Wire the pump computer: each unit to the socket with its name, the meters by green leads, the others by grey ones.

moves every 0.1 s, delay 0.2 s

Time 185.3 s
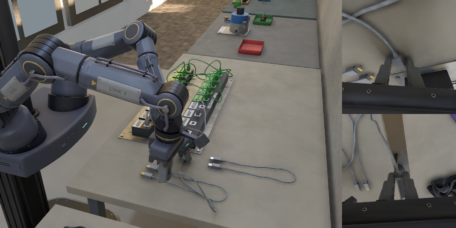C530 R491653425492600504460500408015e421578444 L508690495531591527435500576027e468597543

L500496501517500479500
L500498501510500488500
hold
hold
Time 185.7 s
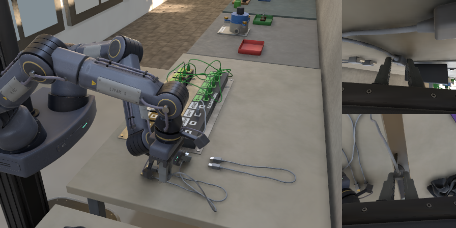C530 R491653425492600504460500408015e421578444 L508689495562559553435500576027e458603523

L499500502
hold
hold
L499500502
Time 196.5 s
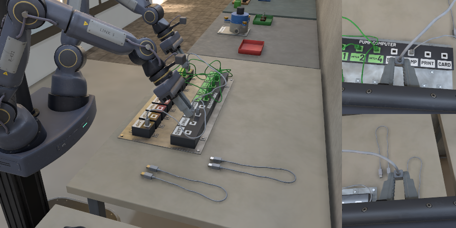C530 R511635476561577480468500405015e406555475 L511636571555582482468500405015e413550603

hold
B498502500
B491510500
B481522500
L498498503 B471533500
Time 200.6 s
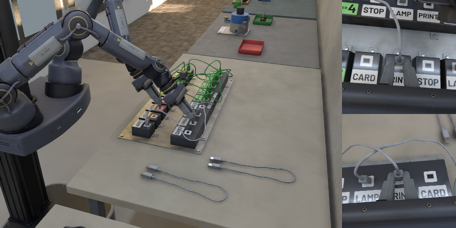C530 R516673536562576479468500405015e418582533 L483673566555581481467500405015e431558614

hold
R499500500 L499500500
R499501501 L499502500
R499503501 L499504500
R499504500 L499505500
R499505499 L498505499
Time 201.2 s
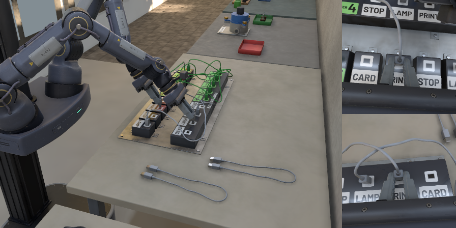C530 R516674537562576479467500405015e419582533 L483673566555581481468500405015e432559614

R499505499 L498505499
R499505499 L499505499
R499507499 L499507499
R499508499 L499507499
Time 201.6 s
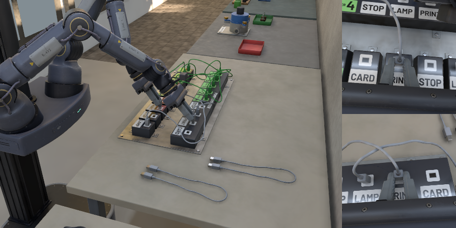C530 R516675537562576479468500405015e419583534 L483675566555581481468500405015e434560614

R499509499 L499507499
R499510499 L499509499
R499512499 L499511500
R499514499 L499511499
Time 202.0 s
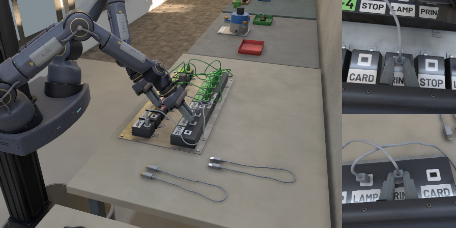C530 R516676537563575478467500405015e419584535 L483677566556581481468500405015e436562614

R499516499 L499512499
R499517499 L499514499
R501501499500500500500 L501500499500500500500
R500501499500500501500 L500500500501500502500
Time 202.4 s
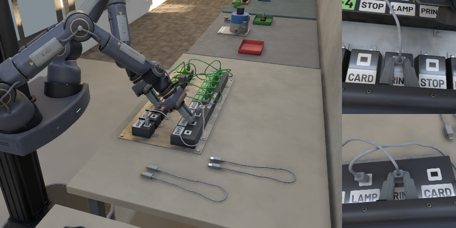C530 R516678537563574478467500405015e419586536 L483677566557580481468500405015e438563615

hold
hold
hold
hold
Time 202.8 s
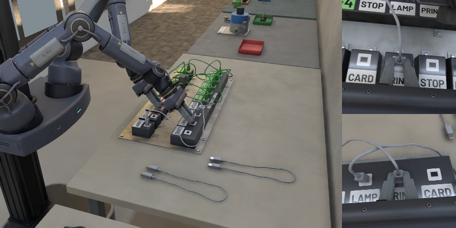C530 R516678537563575478467500405015e419585536 L483678566556581481468500405015e437563615

R499499500 L500500500500500500500
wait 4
R499499500500500500515 L499500500500500500515
hold
hold
hold
L500500499
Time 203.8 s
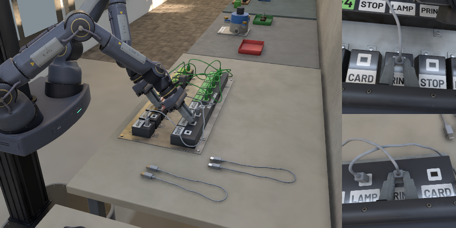C530 R516678537562575478467499405015e419585536 L483678566556581481467500405016e437563615

hold
R496496499 L496496500
R491490501500500501500 L491487502502500500500
R483476495500501502500 L490473512506499498500
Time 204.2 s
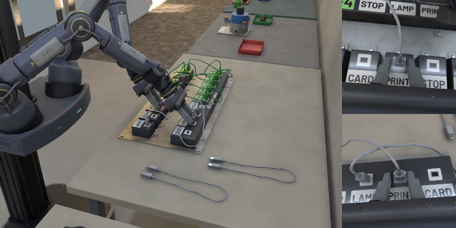C530 R516678537562575478467500405030e419585536 L483678566556581481467500405030e437563615

R472459480499502505500 L494457529514498495500
R467453466498504508500 L498453534520496496500
R468462461498505511500 L501462520522495501500
R471475461499505514500 L502475504522495506500e498498490
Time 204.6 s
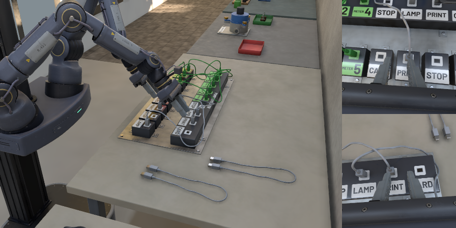C530 R508666532559578476466497406030e414576532 L481665574559580493470514406030e425555615

R471484458500505518500 L502483491522494511500
R464490452503506524500 L498489475519492520500
R458496449506507528500 L493495457515491529500
R456498453511507532500 L487499442506492537500
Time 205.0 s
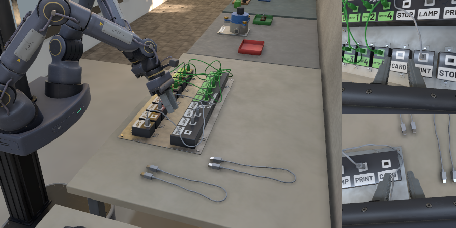C530 R496656516539588472461488409030e408565516 L482655575549584522474539412030e420552612

R457498463517505533500 L483498434498493541500
R460496472523503532500 L482497433491496540500e544542467
R464495478525502529500 L482496436487498536500e539544472
R473495485521501522500 L486497451488499527500
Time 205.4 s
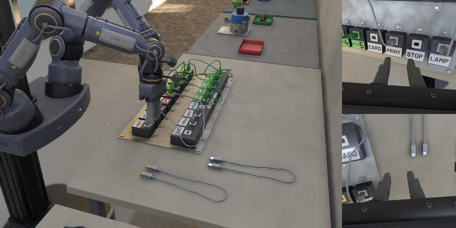C530 R479654498495599487460486410030e409566497 L477654551498595530464527411030e437562594

R482496491515501514500 L491497469491500517500
R491498497508500507500 L495498486495500508500
R496499499503500502500
hold
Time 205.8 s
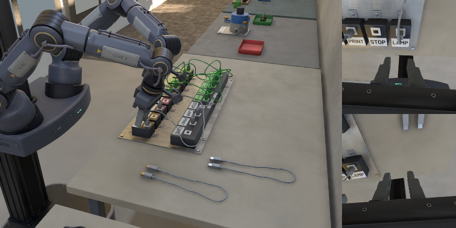C530 R470653492468594513460500408030e413574485 L473653532465592516460500409030e449577585

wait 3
R499500501 L500500501
R500500501
hold
L499500501
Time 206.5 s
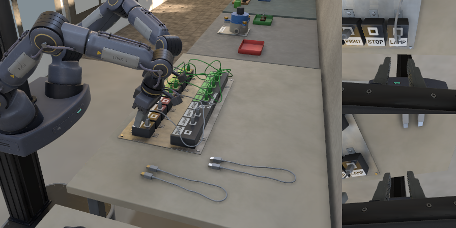C530 R469653492468594514460500408030e413575484 L473653532464592515460499408030e449578585

hold
hold
B504497500
B513488500
B526477500
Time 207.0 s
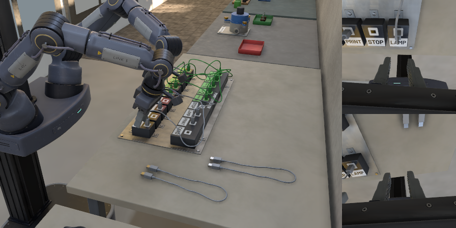C530 R470653492468594514460500408030e413575484 L473653532464592515460499408030e450578585

R500501497 B535468499
B538465499
B534469500
B525477500
